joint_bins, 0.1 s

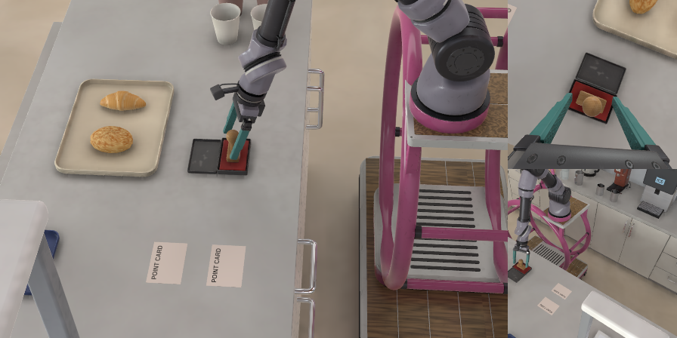R joints 84 36 0 129 -37 -6 -150, 289 -599 58, 9 -32 -94, -96 -28 0, 77. Camera 1691 -384 1484, -68 -8 -73, -8 100 -3

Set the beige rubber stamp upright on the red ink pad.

128 128 128 128 128 128 128 255
